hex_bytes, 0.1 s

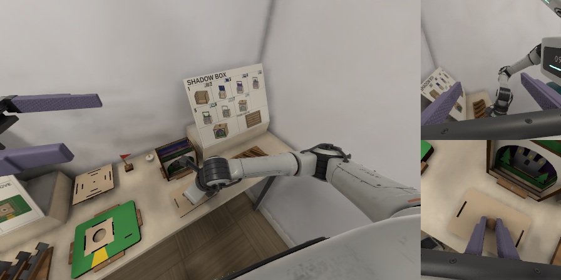R -68 532 255, -32 92 24, 61 0 79, 21. L -203 130 175, 96 7 28, 28 -2 -96, 128. Base. Camera 557, 0 70 72, 100 0 0

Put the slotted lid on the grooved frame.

81F8007BA800800800FFF800800800800800800000800800800
